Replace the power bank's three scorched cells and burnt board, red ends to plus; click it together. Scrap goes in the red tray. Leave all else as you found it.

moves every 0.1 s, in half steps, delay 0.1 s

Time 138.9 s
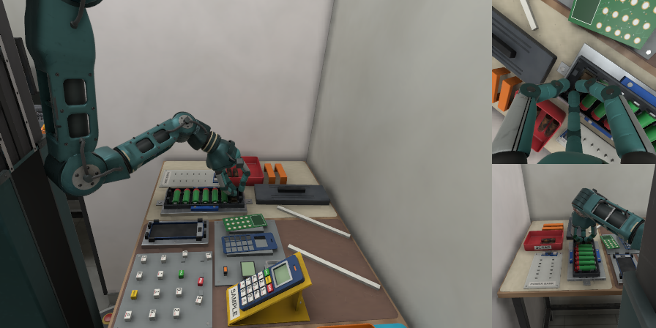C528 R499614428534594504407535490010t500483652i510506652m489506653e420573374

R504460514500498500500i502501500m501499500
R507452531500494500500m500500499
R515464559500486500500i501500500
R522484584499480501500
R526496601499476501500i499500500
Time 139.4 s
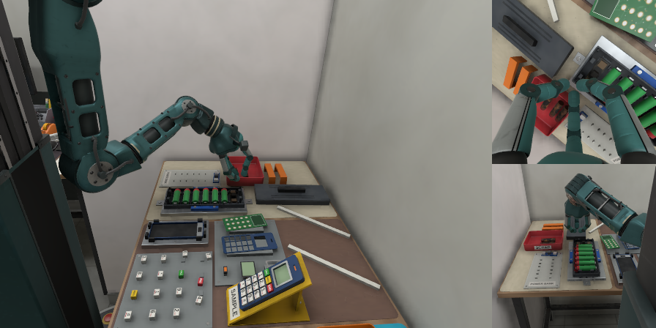C528 R502606439534594506408534482011t500483652i511507652m490506652e427574382

R526498609500474500500
R526500609501474499500
R525500608501474499500
R524502605501474501500
R524508599501474501500
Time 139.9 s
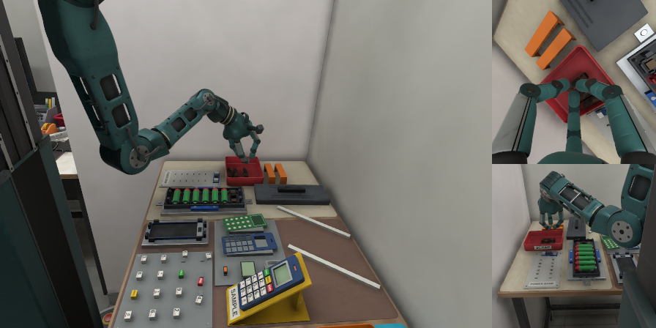C528 R509606470531594514415534459011t500483652i511506652m489506652e439572400

R522528581500480500500
R515548556501486499500
R507554528503492500500
R500548508
R500534500
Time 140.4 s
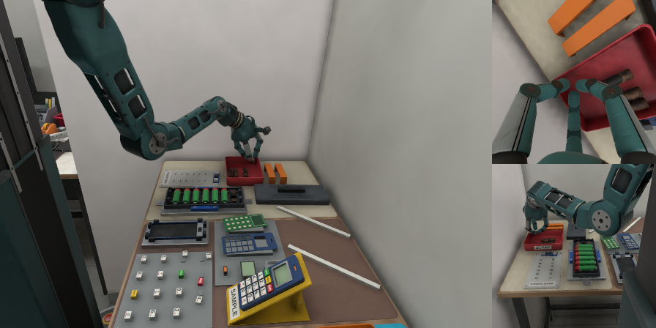C528 R512616481529594517419534452011t500483652i511506652m489506652e444569407

R500522497
R501512499
hold
R500500500
hold
R499498499t500499500i505503500m495503500
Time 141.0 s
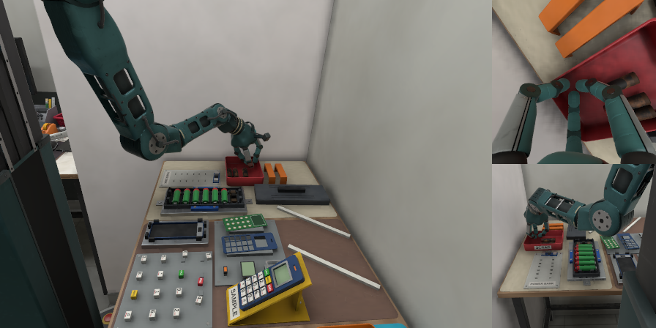C528 R512619481529594518419534452011t500483652i511506652m489506652e444569407

R500486500t500498500
R499472499
R498456490500502500500
R494450476500506500500
R489460452500512500500
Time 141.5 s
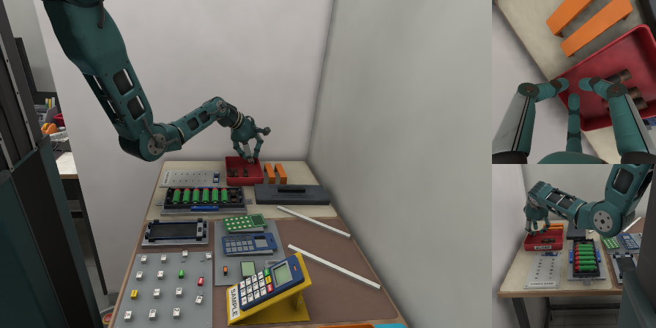C528 R511611479530594518419535453019t500481652i515509652m484509652e443570406

R482480427499518499500
R479494409499522501500
R476498401499524501500
R476500398500524500500
R476500398499524499500
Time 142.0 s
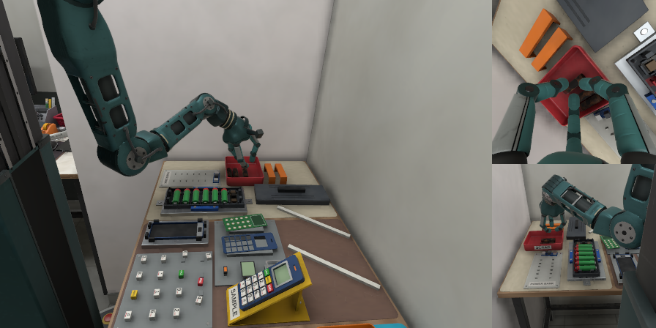C528 R506608456532594512411534469020t500481652i516509652m484509652e433573391

R476500398499526499500
R474502399499526501500
R478506411499522501500
R483512426500518500500
R489526452499512499500
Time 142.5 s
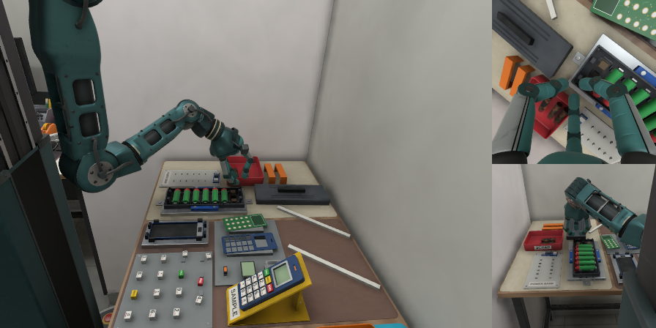C528 R499610430534594505407534490020t500481652i516509652m484509652e422573376

R494540476
R498536493
R500524500
R500512500
hold
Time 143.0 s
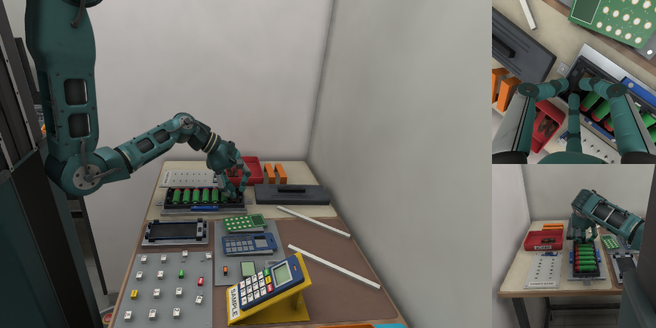C528 R499616428534594503407535490020t500481652i516509652m484509652e420573374

hold
hold
Ri494496500m506496500
hold
Ri494496500m506496500
Ri494497499m506497500
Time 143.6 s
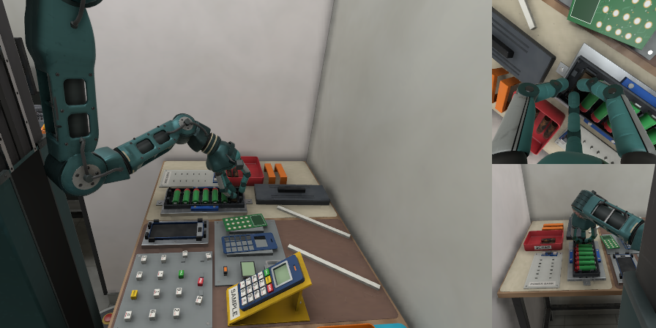C528 R499617428534594503407535490013t500481652i512507653m489507653e420573374

Ri493496500m506496500
hold
Ri493496499m507496499
Ri490494496m510494496
Ri490494494m512493494
Ri492495495m510494494
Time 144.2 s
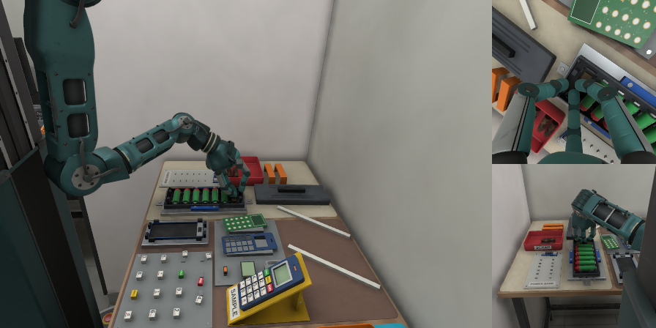C528 R499616428534594503407535490010t500482652i509505655m491505655e420573374

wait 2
R501500501
R501496501
R503492500
R500488500
R500486500
R500488500
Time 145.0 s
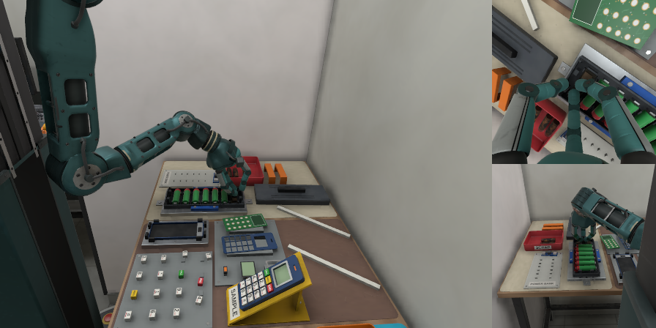C528 R499614428534594503407535490010t500482652i510506655m491505655e420573374

R500492500
hold
hold
hold
R500488500
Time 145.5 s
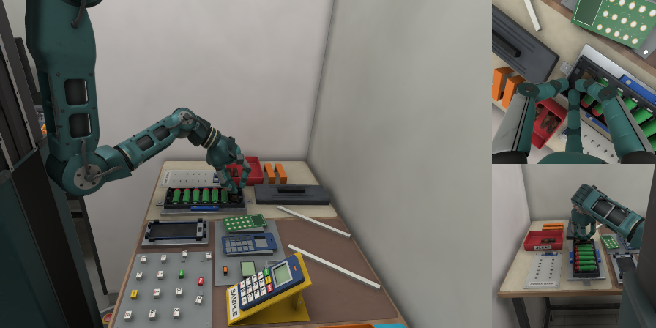C528 R499613428534594503407534490010t500482652i510506655m491505655e420573374

R502474504
R505468521500496500500
R511472542500490500500
R518484567500484500500
R522498587500480500500
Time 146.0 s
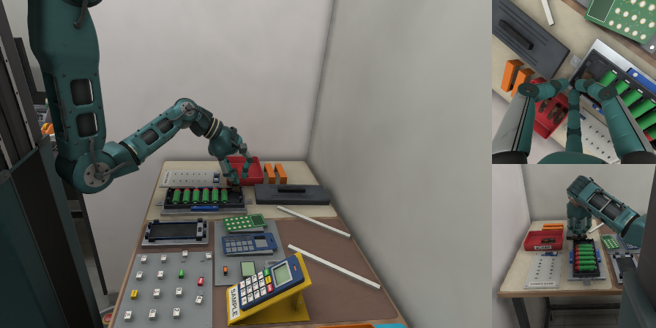C528 R501607436534594506408535484010t500482652i510506655m491505655e425574380

R524504599500476500500
R524506602501476501500
R526506603501476501500
R526504603500474500500
R524504602500474500500
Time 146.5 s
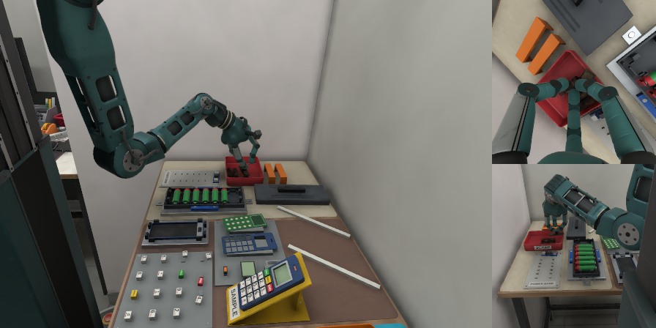C528 R508608463532594512413534464010t500482652i510506655m491505655e437572396

R522508595503476500500
R518520575503482500500
R513532552501488501500
R506538527501492501500
R502538510
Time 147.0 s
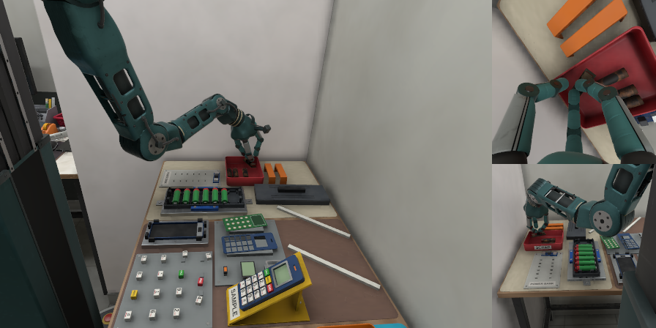C528 R512614481529594517419533452010t500482652i510506655m491505655e444569407

R500530500501500499500
R501518499
R500508500
hold
hold
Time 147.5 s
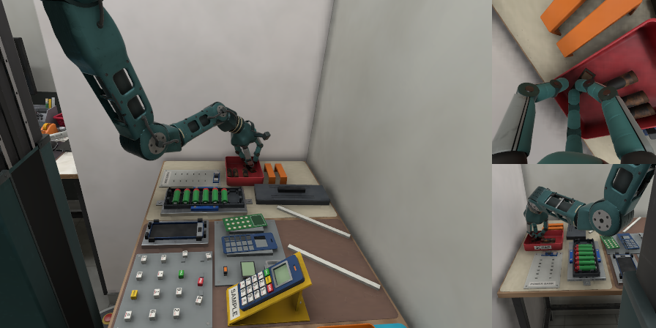C528 R512618481529594518419534452010t500482652i510505655m491505655e444569407

R501504499
Ri505503500m495503500
Ri507504500m493504500
hold
Ri506503501m492504501
R500498500i501500500m498501500
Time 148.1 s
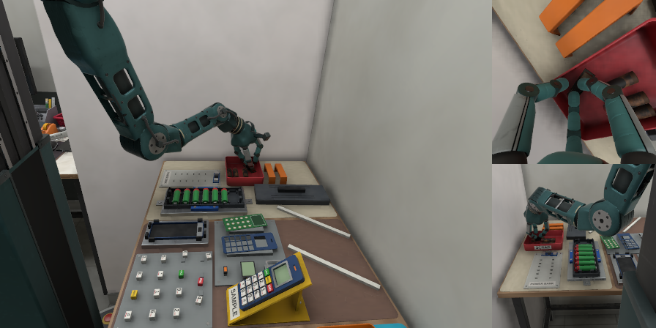C528 R512619481529594518419534452019t500482652i515509655m485509654e444569407

Ri499499499m501499499
Ri498499499m503498499
Ri499499499m502499499
Ri500500499m500500499
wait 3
R500488500t500498500i503502499m498501499
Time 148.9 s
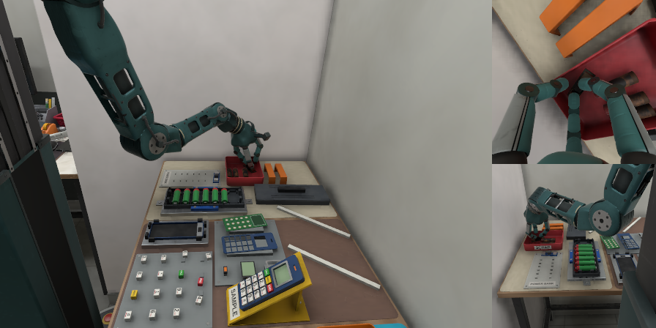C528 R512619481529594518419534452019t500481652i515508653m485509653e444569407

R499474499t500493500i508504499m493504499
R490464491500506500500t500488500i512507499m488507499
R476464482500514497500t500484500i515509500m485509500
R457476470501522496500t500482500i516509500m483510500
R444492461501530496500i512507500
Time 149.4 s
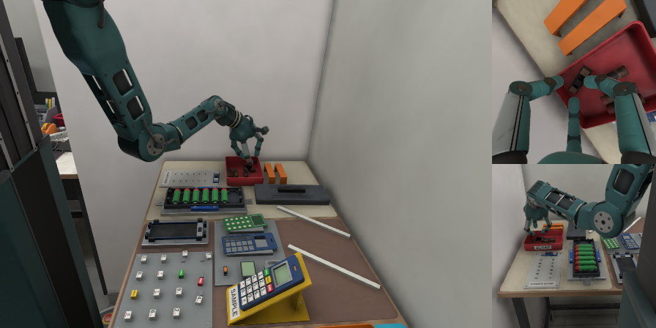C528 R509611478532594516417535457047t500467652i527516652m473516652e440570404

R438500455501534496500
R438498455502534494500m497502500
R438498455501534493500
R442500457500534494500
R450508463500528497500
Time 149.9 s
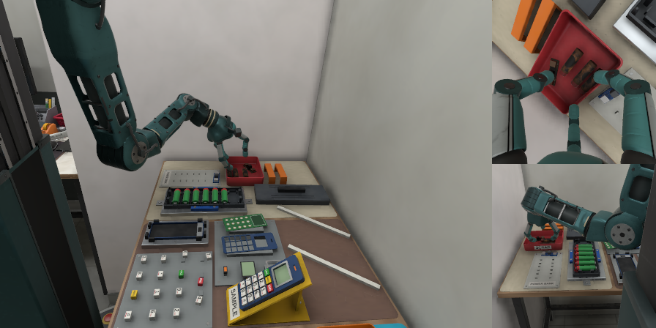C528 R491611465541591506410541487068t500457652i537521652m463521652e432573397

R462516471500522497500
R476522484499514499500
R490526494
R497518497
hold
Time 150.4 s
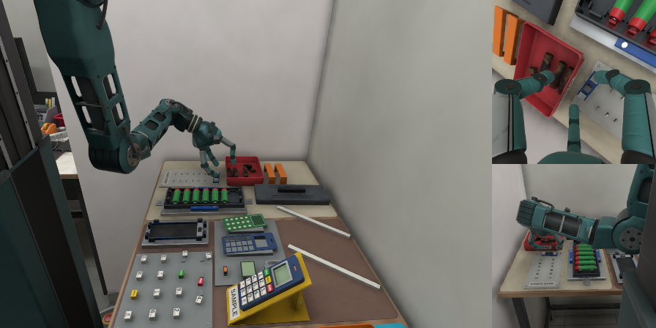C528 R486615461542591501410543497068t500457652i537521652m463521652e431573395

hold
hold
R501508501
R501514501
R501516501
R500514500
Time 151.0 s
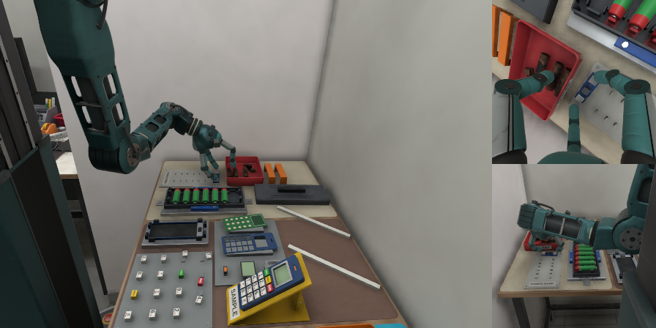C528 R486617461542591501409542497068t500457652i537521652m463521652e431573395

hold
hold
hold
Ri492495501m508495501
hold
Ri492495500m509495500
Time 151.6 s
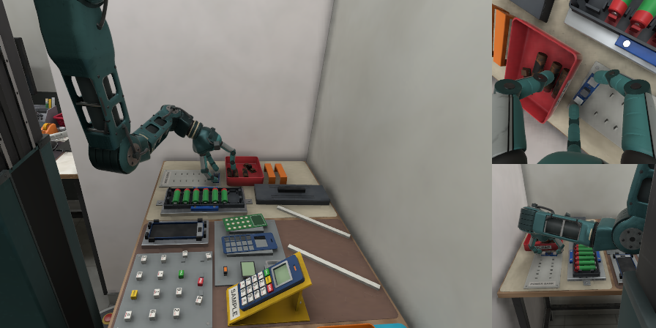C528 R486619461542591501409542497061t500457652i532519653m468519653e431573395

Ri491495499m510494499
R500502500i490494499m510494499
hold
hold
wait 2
R500496500
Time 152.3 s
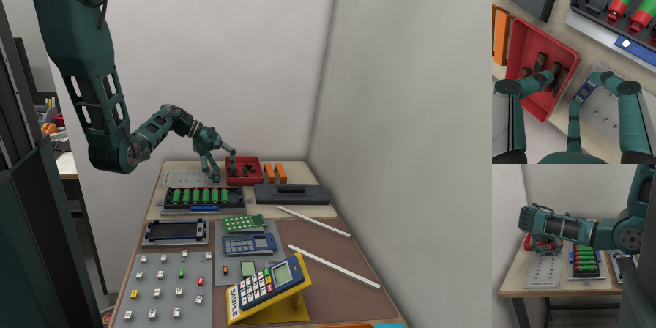C528 R486618461542591501409542497060t500457652i531518655m469518655e431573395

R501484499
R505466491
R510456480503500500500
R521462455503498500500
R531472432506496500500
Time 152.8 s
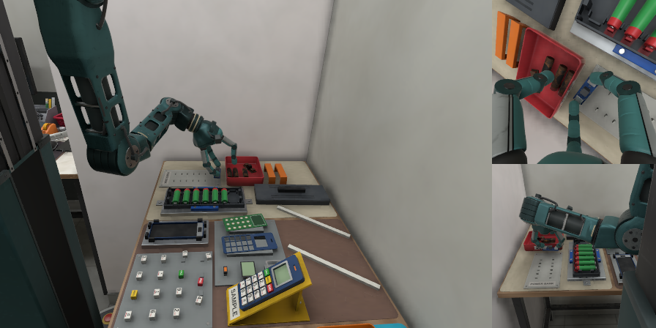C528 R488611457542591503409542497060t500457652i531518655m469518655e430574391

R539480417506494500500
R542482411506494500500
R542484411506496500500
R538486416506496500500
R530500433506496500500
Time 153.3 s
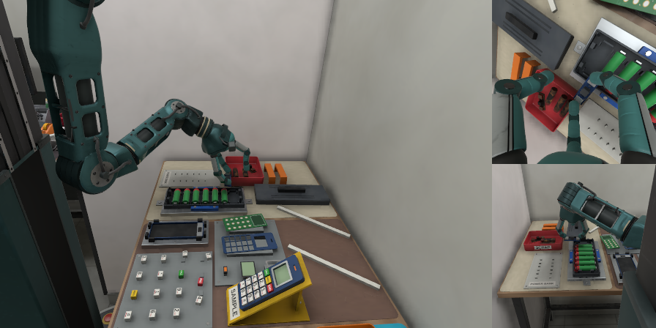C528 R498606434541591510409541495060t500457652i531518655m469518655e422573374

R523514453504498498500
R513526477
R505528491
R501518499
R500506500
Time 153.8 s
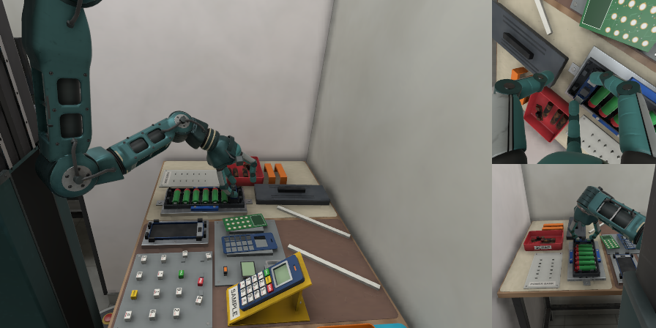C528 R501611428541590512409542495060t500457652i531518655m469518655e417572372

hold
hold
R500504500503498500500
R501510499506498500500
R501512499506500500500
R500508500503500500500
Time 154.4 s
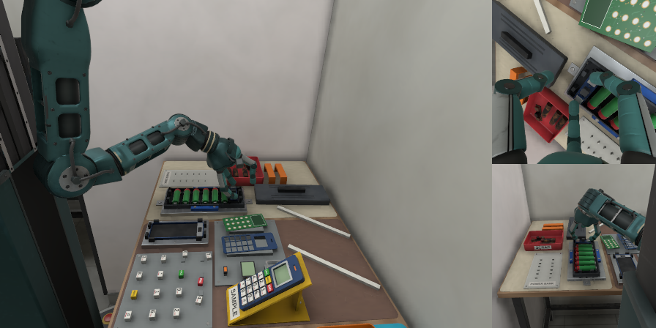C528 R501612428541590514410542495060t500457652i531518655m469518655e416572371

R500506500
R500506500
R501504499
R501502496
hold
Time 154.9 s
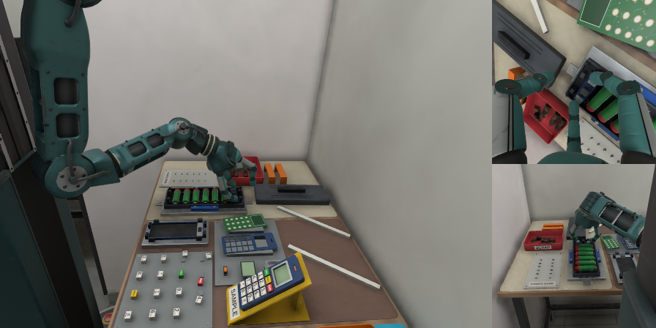C528 R501614428541590515410542495060t500457652i531518655m469518655e416572371

R501502496
hold
R501504499
R500506500
R500506500
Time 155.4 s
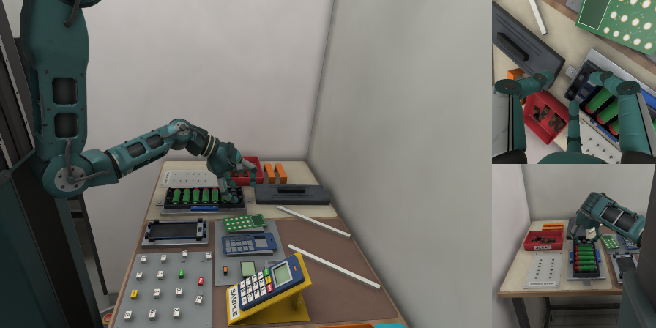C528 R501614427541590515410542495060t500457652i531518655m469518655e415572371

R500506503494500500500
R500508506490500499500
R500508508489500498500
R500508508490500499500
hold
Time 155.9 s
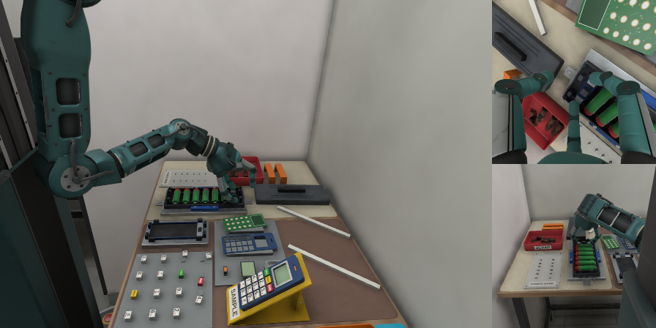C528 R501615428542590508410543492060t500457652i531518654m468518655e418572372

R500506503
R500506503
hold
Ri493496499m508496498
R500504503i498499500m503498500
R500502503i501500500m499500500
Rt500498500i501501500m499501500
Rt500497500i502501500m497501500
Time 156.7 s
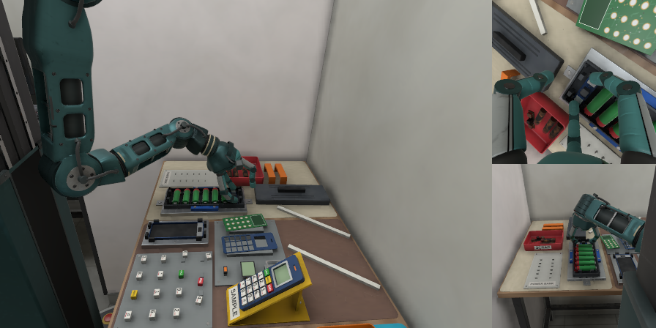C528 R501615428542590507410543492061t500457652i531518654m468519655e419573372

Rt500496500i503502500m497502500
R499500501t500494500i507504499m494504499
R500492500t500496500i510506498m490506497
R500482500500500500500t500499500i510506498
R500474500t500502500i505503499m496502498
R499474501t500504500i499500499m501499499
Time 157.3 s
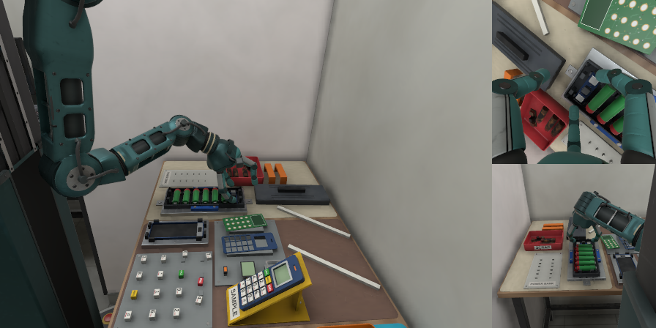C528 R501612428542590507410543492079t500452652i541524652m459524652e419573372

R500484500t500504500i497498500m503498500
hold
hold
Rt500501500
R500498500t500503500i498499500m502499500
R497492500499502501500t500508500i493496500m507496500
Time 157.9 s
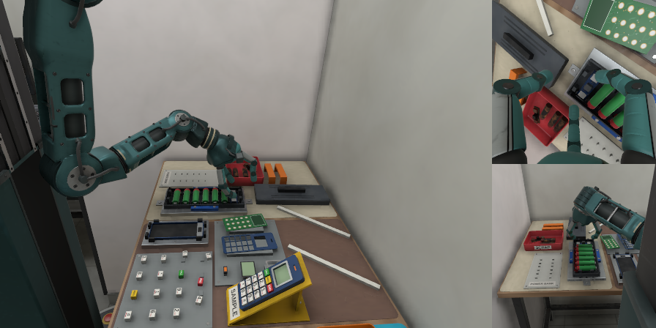C528 R501610428542590507410543492071t500456652i538522652m462522652e419573372

R494486500499504504500t500512500i490494500m510494500
R487488502500510508500t500512500i490494500m510494500
R479494503499516513500t500512500i490494500m510494500
R476500503498518517500t500512500i490494500m510494500
R473504503498520517500t500512500i490494500m510494500
